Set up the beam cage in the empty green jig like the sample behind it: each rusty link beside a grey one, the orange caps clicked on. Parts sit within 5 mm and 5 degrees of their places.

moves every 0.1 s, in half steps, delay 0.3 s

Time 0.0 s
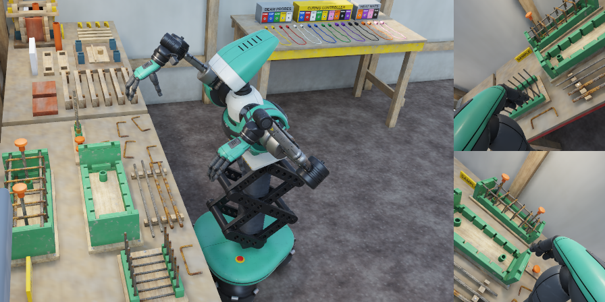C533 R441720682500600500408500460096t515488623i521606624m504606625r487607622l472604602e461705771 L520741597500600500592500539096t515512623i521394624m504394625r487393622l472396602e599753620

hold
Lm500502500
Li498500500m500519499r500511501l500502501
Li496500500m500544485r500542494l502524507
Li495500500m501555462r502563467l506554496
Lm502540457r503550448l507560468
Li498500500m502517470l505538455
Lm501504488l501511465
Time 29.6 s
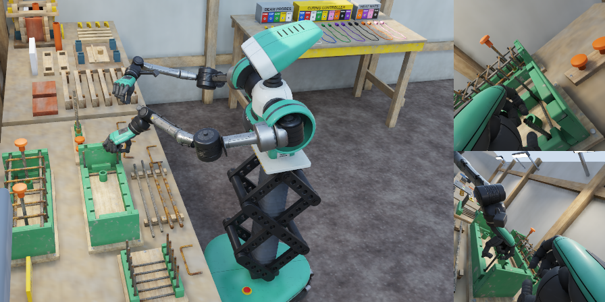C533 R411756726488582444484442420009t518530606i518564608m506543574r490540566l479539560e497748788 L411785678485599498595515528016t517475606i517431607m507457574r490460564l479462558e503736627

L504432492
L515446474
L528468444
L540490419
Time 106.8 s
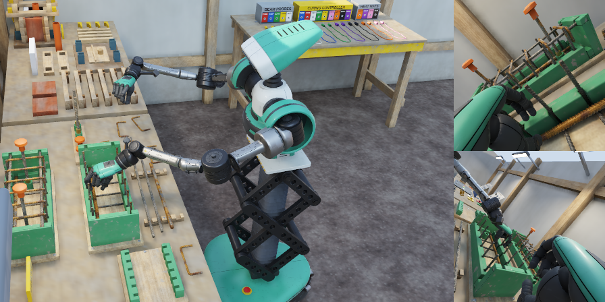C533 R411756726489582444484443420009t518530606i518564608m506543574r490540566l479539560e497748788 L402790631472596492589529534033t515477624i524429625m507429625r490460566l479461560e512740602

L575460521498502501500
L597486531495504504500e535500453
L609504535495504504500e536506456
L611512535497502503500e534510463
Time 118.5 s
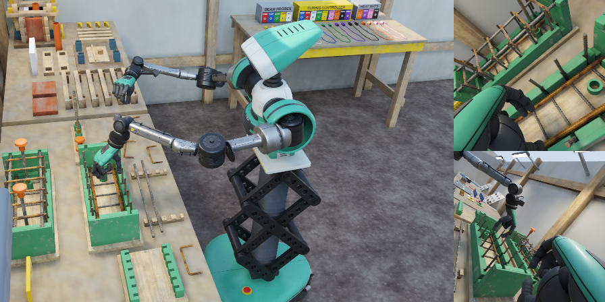C533 R411756726488582444484443420009t518530606i518564608m506543574r490540566l479539560e497748788 L414775634520598507593479529047t515484625i524422625m507422625r490460566l479461560e507729608

L579504528489500535500
L584514531489498535500
L589524532488498534500
L591542533492500528500e535528471
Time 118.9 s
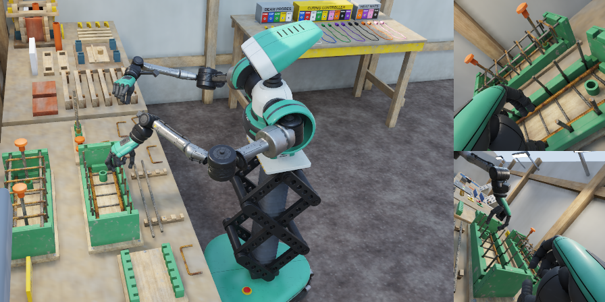C533 R412756726489582444484443420009t518530606i518564608m506543574r490540566l479539560e497748788 L426771638496600499595505531048t515485625i524422625m507422625r490460566l479461560e516730592

L589560532494500519500e527532485
L578568525497500509500e519534494
L561566520
L542550513
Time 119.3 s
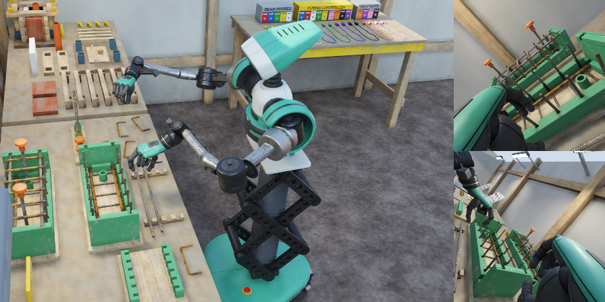C533 R411756726488582444484443420009t518530606i518564608m506543574r490540566l479539560e497748788 L444778644473596491591529531048t515485625i524422625m507422625r490460566l479461560e524735583

L527532510
L514516504
L505506503
hold
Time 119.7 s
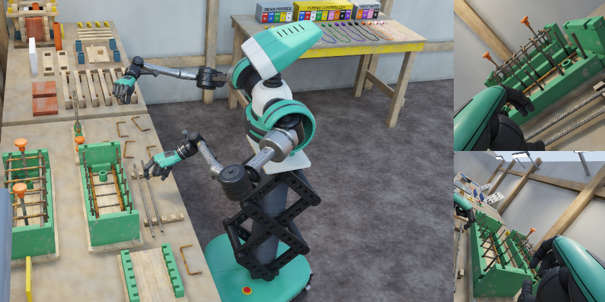C533 R411756726488582444484443420009t518530606i518564608m506543574r490540566l479539560e497748788 L455789648470595490590531530048t515485625i524422625m507422625r490460566l479461560e528742583

hold
L494516500t500495500i500503500m500502500
L488534502t500493500i500505500m500505500
L482552502i500505500
L478558503501500502500t500495500i500505500m500505500e495518516
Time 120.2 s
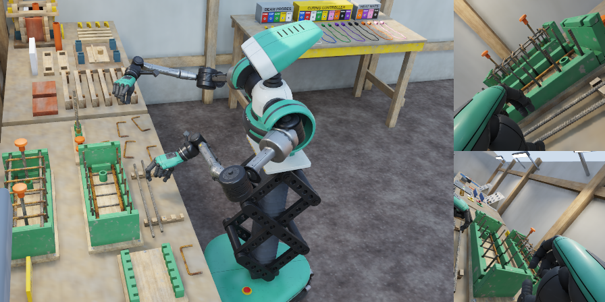C533 R411756726488582444484443420009t518530606i518564608m506543574r490540566l479539560e497748788 L456791648470595490590531530047t515485625i524422625m507422625r490460566l479461560e528744583

L482556502t500496500i500505500m500505500e494516515
L485544501503500501500t500496500i500505500m500505500
L489534499t499496500i500505500m500505500
L493522498t499495500i500505500m500505500
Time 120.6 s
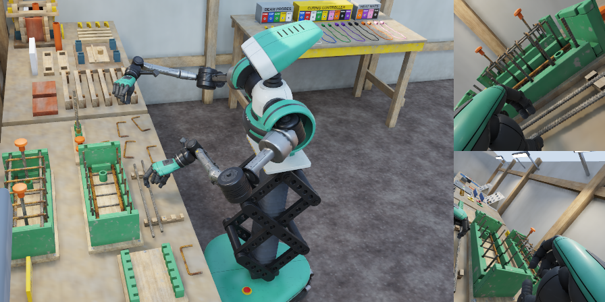C533 R411756726488582444484443420009t518530606i518564608m506543574r490540566l479539560e497748788 L452801649471595490590531531035t515478625i524428625m506427625r490460566l479461560e527747586

L497512499t500495500i500505500m500505500
Lt500495500i500505500m500505500
L500500500t500495500i500505500m500505500
Lt500495500i500505500m500505500
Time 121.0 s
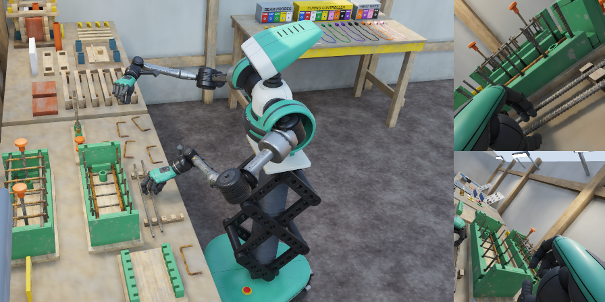C533 R411756726488582444484443420009t518530606i518564608m506543574r490540566l479539560e497748788 L449809649470595491590531531022t515472625i524435625m506434625r490460566l479461560e527750588

Lt500495500i500505500m500505500
Lt500495500i500505500m500505500
Lt500499500i500506500m500505500
Lt500496498i499502499m500501499
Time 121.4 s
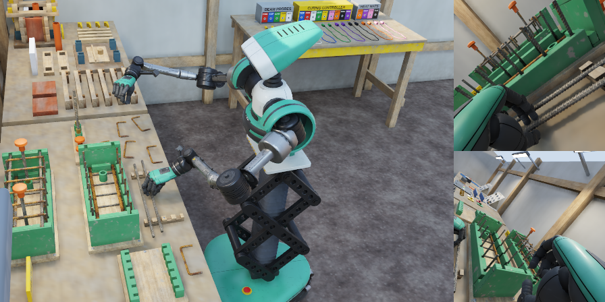C533 R411756726488582444484443420009t518530606i518564608m506543574r490540566l479539560e497748788 L449809649470595491590531531011t515466625i524440625m506440625r490460566l479461560e527750588

Lt501489496i499504498m499503498r500499498l500499498
Lt502483494i498505497m499505497r500500497l501500497
Li499506497l501500497
Li499507497m500506497r500500497l501500497
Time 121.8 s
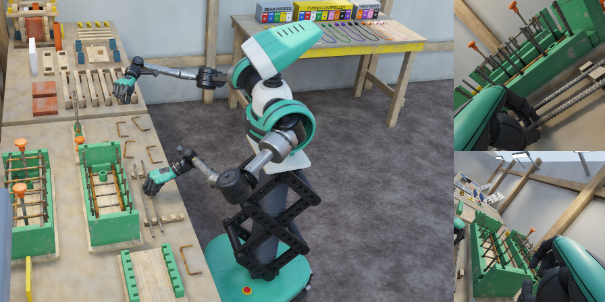C533 R411756726488582444484443420009t518530606i518564608m506543574r490540566l479539560e497748788 L449809649470595491590531531007t515466625i524444626m507443626r490460566l479461560e527750588

Ll502502499
hold
hold
Ll501501501
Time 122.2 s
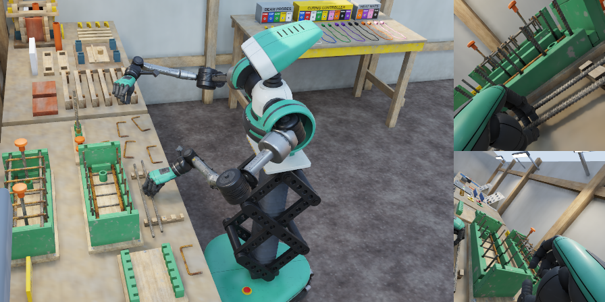C533 R411756726488582444484443420009t518530606i518564608m506543574r490540566l479539560e497748788 L449809649470595491590531531005t515463624i524443625m506443625r490460562l479461557e527750588

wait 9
L503496501
hold
L500496500
hold
L500494500
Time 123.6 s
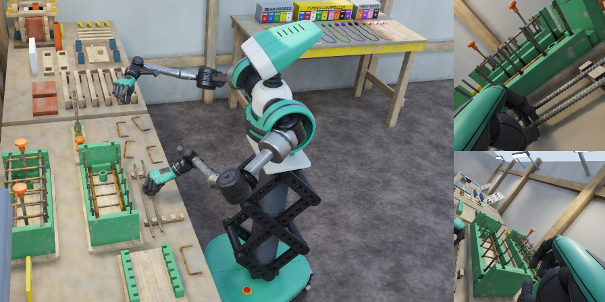C533 R411756726488582444484443420009t518530606i518564608m506543574r490540566l479539560e497748788 L449809649470595491590531531005t515463624i524444625m506443625r490460561l480464557e527750588

L500476500
L499454498
L494430494499500498500e494466487
L486412490e492456484
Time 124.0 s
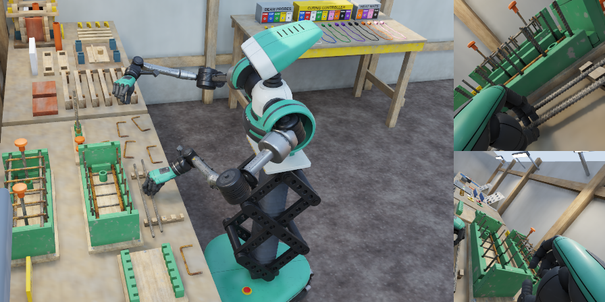C533 R411756726488582444484443420009t518530606i518564608m506543574r490540566l479539560e497748788 L449808649470595491590531531005t515463624i524444625m506443625r490460561l480464557e527750588

L480398485501500496500e492452484
L475394481500500494500e493452485
L461398477500500494500e489450493
L445408474501500496500e485454501
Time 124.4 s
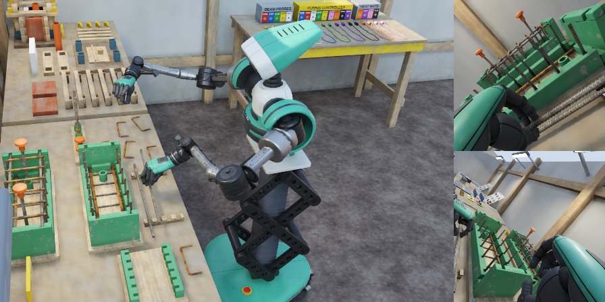C533 R411756726488582444484443420009t518530606i518564608m506543574r490540566l479539560e497748788 L448793647471595491590530531005t515463624i524444625m506443625r490460561l480464557e526744585

L425430470501500496500e479464511
L408452465501500496500e475474519
L397474465501500496500e470484529
L396490465501500497500e467490539
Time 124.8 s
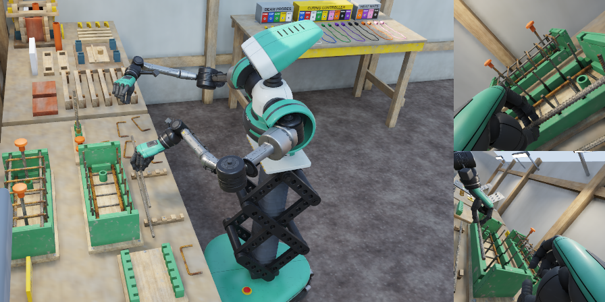C533 R412756726488582444484443420009t518530606i518564608m506543574r490540566l479539560e497748788 L436772641476597492592525531005t515463624i524444625m506443625r490460561l480464557e523733584

L397500465501500497500e465494546
L402500465e466494549
L417510473500500500500
L436518479
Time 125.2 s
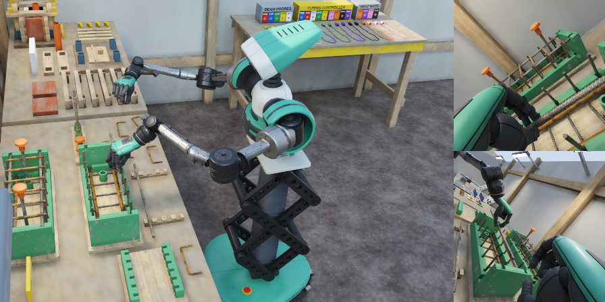C533 R411756726488582444484443420009t518530606i518564608m506543574r490540566l479539560e497748788 L417769635479598493593522531005t515463624i524444625m506443625r490460561l480464557e518730590

L457522485
L473518490
L490510495
hold
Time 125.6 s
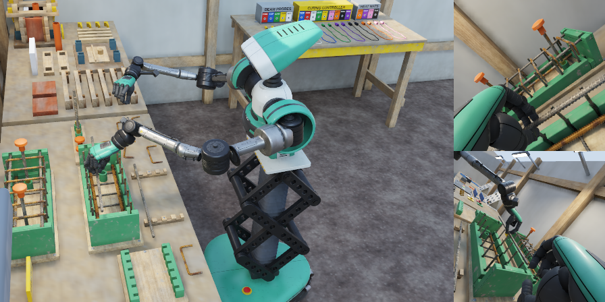C533 R411756726488582444484443420009t518530606i518564608m506543574r490540566l479539560e497748788 L400772629481598493593520531005t515463624i524444625m506443625r490460561l480464557e510730602

L502500499
hold
hold
hold
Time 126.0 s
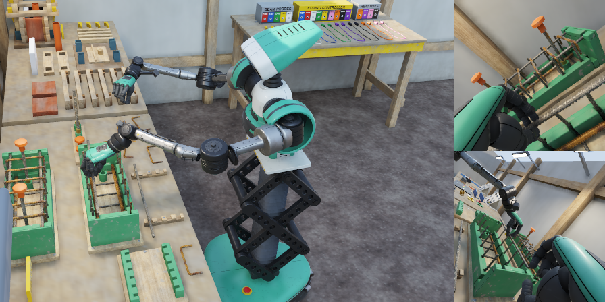C533 R411756726488582444484443420009t518530606i518564608m506543574r490540566l479539560e497748788 L399774628480598493593521531005t515463624i524444625m506443625r490460561l480464557e509731603

L499504503499496498500
L494510502497494499500
L493514504496494499500
L494514502
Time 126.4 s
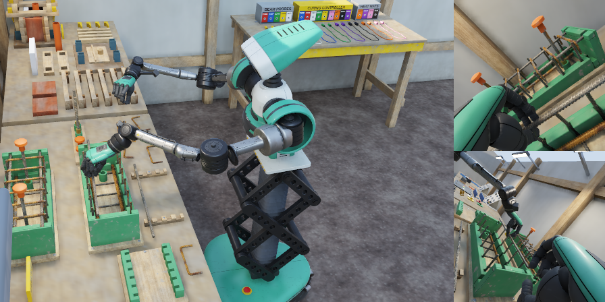C533 R411756726488582444484443420009t518530606i518564608m506543574r490540566l479539560e497748788 L399775628481598493593521532005t515463624i524444625m506443625r490460561l480464557e509731604

L496514501
L497512497
L500512500
L500512500
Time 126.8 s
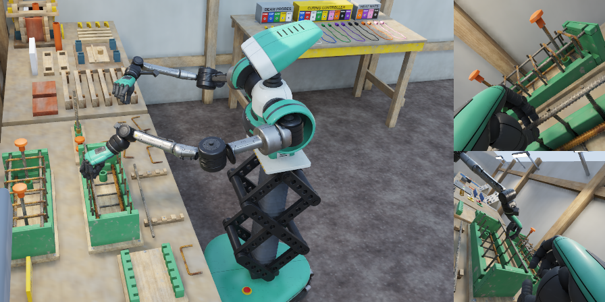C533 R411756726489582444484443420009t518530606i518564608m506543574r490540566l479539560e497748788 L397778629481598490592521534005t515463624i524444625m506443625r490460561l480464557e508732607

L501512502
L501510502
L503504501
hold
